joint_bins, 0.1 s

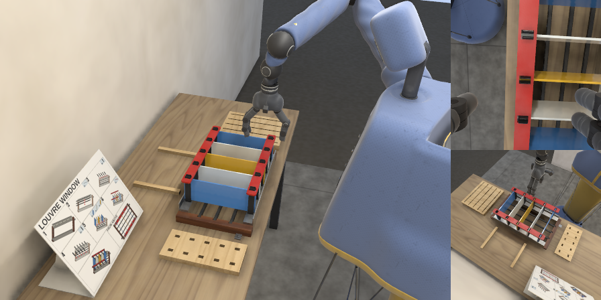R joints 121 37 -112 133 -72 15 161, 563 -138 287, 1 0 -100, 92 39 1, 110, tips 0 -67 177, 15 65 178, -15 65 178. Torso joints 728. Base. Camera -242 1155 1213, 51 -66 -55, -78 -62 3

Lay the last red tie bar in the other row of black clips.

done
